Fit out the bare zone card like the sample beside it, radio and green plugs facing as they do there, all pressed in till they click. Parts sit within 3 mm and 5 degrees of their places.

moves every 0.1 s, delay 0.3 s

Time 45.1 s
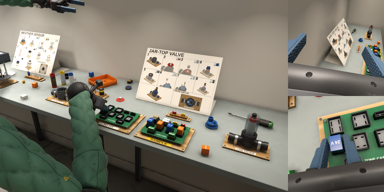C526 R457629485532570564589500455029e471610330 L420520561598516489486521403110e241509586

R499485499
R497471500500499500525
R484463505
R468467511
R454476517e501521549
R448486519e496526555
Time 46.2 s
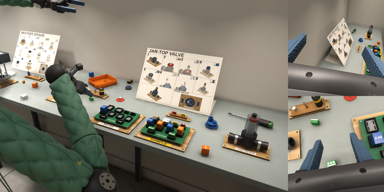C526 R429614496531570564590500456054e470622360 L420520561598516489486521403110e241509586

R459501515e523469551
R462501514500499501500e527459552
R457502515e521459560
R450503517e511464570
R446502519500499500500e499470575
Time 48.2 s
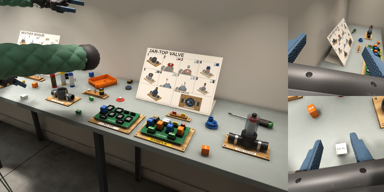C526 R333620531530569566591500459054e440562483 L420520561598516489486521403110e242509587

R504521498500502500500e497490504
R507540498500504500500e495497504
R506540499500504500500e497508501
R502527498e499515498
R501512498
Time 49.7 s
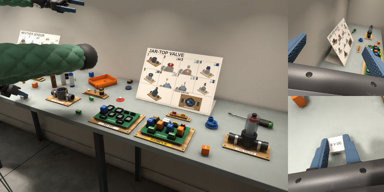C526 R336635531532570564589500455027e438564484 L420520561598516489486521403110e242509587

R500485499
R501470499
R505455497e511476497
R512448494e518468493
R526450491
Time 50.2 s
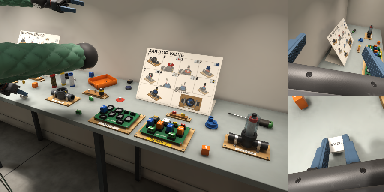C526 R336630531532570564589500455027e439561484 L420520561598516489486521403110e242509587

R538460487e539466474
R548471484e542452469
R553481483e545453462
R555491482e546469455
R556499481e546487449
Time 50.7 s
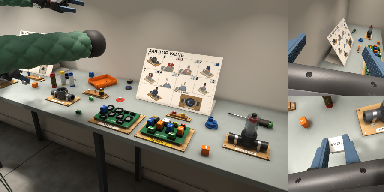C526 R350609526532570564590500455027e454543475 L420520561598516489486521403110e242509587

R556503481e545494445
R557505481e544493441
R556505482e541493439
R555506482e538505435
R555506482e536509431
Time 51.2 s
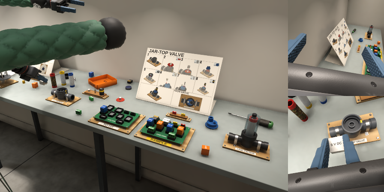C526 R379608518532570564590500455027e476533449 L420520561598516489486521403110e241509586

R556506481e531504430
R556504481e526494431
R556506481e521494432
R555506482e517495433
R557506482e513496433
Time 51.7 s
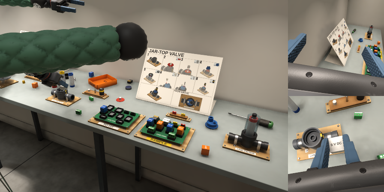C526 R408612509532570564590500455027e493533415 L420520561598516489486521403110e241509586

R556506481e509497435
R557505481e506497436
R556505481e503498439
R555506482e500502444
R555506482e498507445
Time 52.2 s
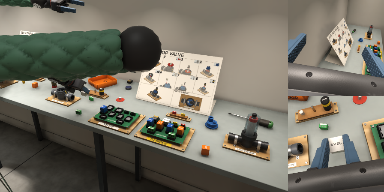C526 R437615500532570564589500455027e500530380 L420520561598516489486521403110e241509586

R554507482e496515447
R553509482e495519449
R545510484e494515465
R533512489e497508479
R517514494e499507496
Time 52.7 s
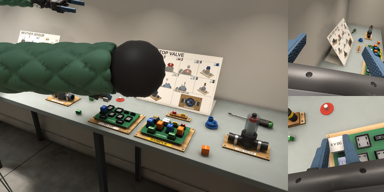C526 R465619492532570564590500455027e498535351 L420520561598516489486521403110e241509586

R506509498
hold
hold
hold
hold
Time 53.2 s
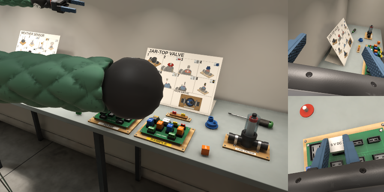C526 R475625489532570564589500455027e497538344 L420520561598516489486521403110e241509586

hold
R500502499
R500506499
R500508499
R499509500
R499510500
R500513501
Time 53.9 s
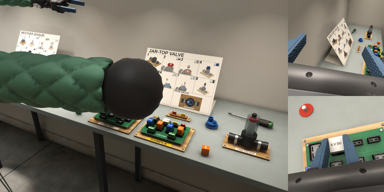C526 R475626489532570564589500455027e497539344 L420520561598516489486521403110e241509586

R501515502499499500500e501515508
R501517503e501518507
hold
R501513502
R501507501499500501500
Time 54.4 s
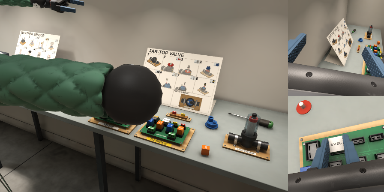C526 R475630489532569565590500456027e497543344 L420520561598516489486521403110e241509586

R500501499
R500500499500500500500
hold
hold
hold
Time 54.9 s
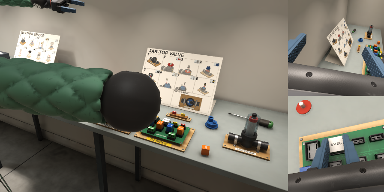C526 R475630489532569564590500456027e497544343 L420521561598516489486521403110e241509586

R499500500500500500510
R499500500500500500508
hold
hold
hold
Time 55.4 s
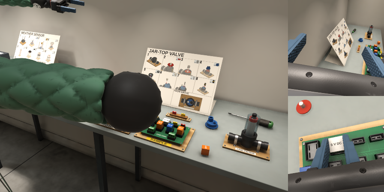C526 R475630489532569564590500456027e497544343 L420520561598516489486521403110e241509586

R499498498
hold
hold
hold
hold
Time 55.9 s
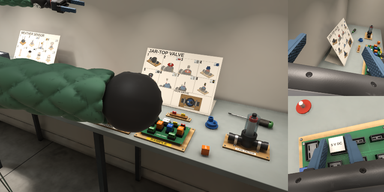C526 R475630489532569564590500456035e497544343 L420520561598516489486521403110e241509586

hold
R499485499
R497471501500500500513e501486502
R485463507500498500500e503481511
R471465515500497500500e505483524
R459473523500496500500e507491538
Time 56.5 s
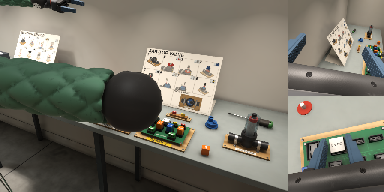C526 R474625489532569564590500456035e496542342 L420520561598516489486521403110e241509586

R452482528500496500500e508496549
R449490528500496500500e507501554
R449495527500496500500e505502557
R450497527500496500500e503505558
R448497528501496500500e501504561
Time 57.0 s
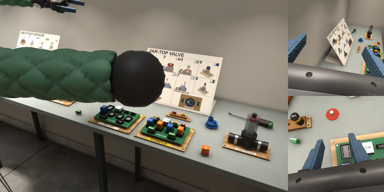C526 R455613500528570566592500461048e499537360 L420520561598516489486521403110e241509586

R449499527501496500500e498507559
R449499527500496500500e495508561
R450499527500496500500e492507561
R449499527500496500500e489507562
R449500527500496500500e487508560
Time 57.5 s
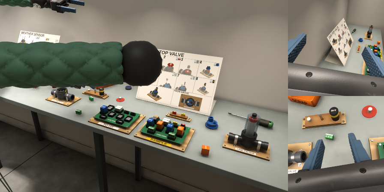C526 R429613515524569568595500468048e499539389 L420520561598516489486521403110e241509586

R450499526500496500500e483509559
R450498526501496500500e481507557
R449499527501496501500e478507557
R450499526500496500500e476509554
R450499526500496500500e475508552
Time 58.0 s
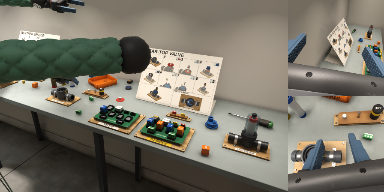C526 R403613529519569569597499475048e491542421 L420520561598516489486521403110e241509586

R449498527501496500500e471509552
R451499526501496500500e470508548
R449498527500495500500e468508547
R449499527500496500500e466508546
R450499526500496500500e465508543
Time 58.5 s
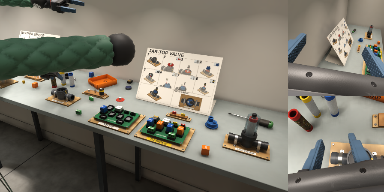C526 R377613544514569571598500481048e477546447 L420520561598516489486521403110e241509586

R450499526501496500500e465507540
R449500527501496501500e462508539
R451501526500496501500e462507536
R453502524500496500500e462509533
R458503521500496500500e465509528
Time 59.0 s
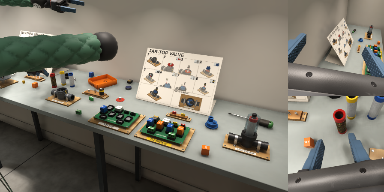C526 R351613558509569572599500488048e459548470 L420520561598516489486521403110e242509587

R470508514
R483510508
R494508502501499500500
hold
hold
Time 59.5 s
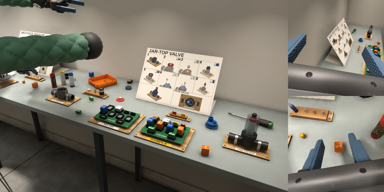C526 R333617568505570571600500493048e444552482 L420520561598516489486521403110e242509587

hold
R502519502500507500500
R504538505500513500500e482533507
R503542503500511500500e484533505
R501527501e491519502
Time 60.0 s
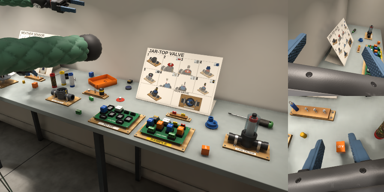C526 R333620569507569572600500491048e443555482 L420520561598516489486521403110e242509587

R501514498
hold
hold
hold
R499498499500500500460
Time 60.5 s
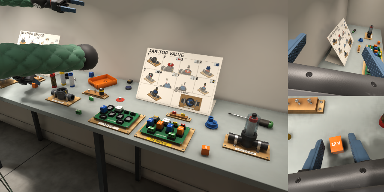C526 R334634570514569571598500481048e439564483 L420520561598516489486521403110e242509587

R499498499500500500460
R500498499500500500460
R500499498500500500474
hold
hold
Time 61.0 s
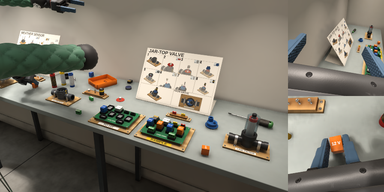C526 R334634570514569571598500481021e438564483 L420520561598516489486521403110e242509587

R500496499
R500485499
R502471498
R509458493500501500500e511477497
R518454486500502500500e518472492
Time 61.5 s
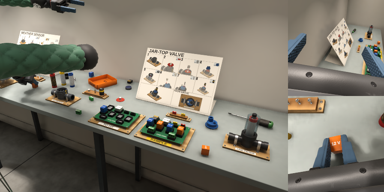C526 R334632570514570571598500481021e439563483 L420520561598516489486521403110e242509587

R529459479500502500500e528475483
R538469473500502500500e534483475
R543480470500503500500e537489470
R546486468500503500500e538490466
R546491467500503500500e538492463
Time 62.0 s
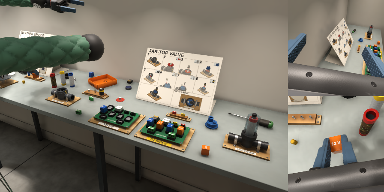C526 R345613562515570570598500479021e451551477 L420520561598516489486521403110e242509587

R546495467500503500500e537496460
R546496467500503500500e537496457
R546497467500503500500e534496456
R546498467500503499500e533496454
R547497467e532495450
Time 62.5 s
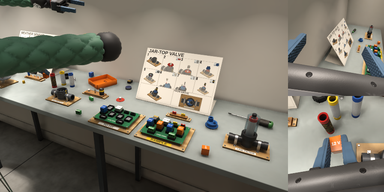C526 R369609546519569570596501474021e471546457 L420520561598516489486521403110e241509587

R547497467500502500500e531493447
R547498466500503500500e529494445
R547497467500503500500e527495442
R546497467500503500500e523494442
R546497467500503500500e520496440
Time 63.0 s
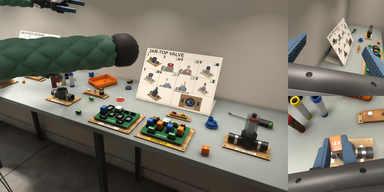C526 R393608530522569569595500470021e487543430 L420520561598516489486521403110e241509586

R547497467500503500500e518495437
R547498467500503500500e515495436
R548497466500503500500e512494435
R546497467500503499500e508494437
R547497467500503499500e505495435
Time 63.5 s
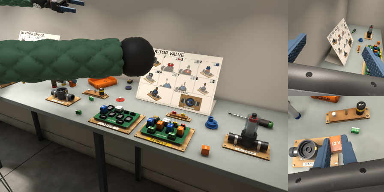C526 R417607513525569568594501465021e498540398 L420520561598516489486521403110e241509586

R546498467499503500500e502496435
R547498467e498496434
R548500467500503500500e495496437
R546503467e492499440
R545507467500503500500e490503444
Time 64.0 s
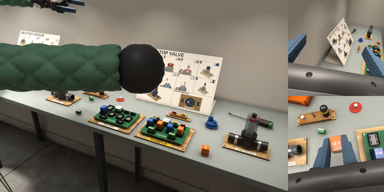C526 R442606497528570566592500461021e500537363 L420520561598516489486521403110e241509586

R544513468500503500500e489506448
R535523475500503500500e492510466
R524531483e495513482
R511531492e499514499
R504524497
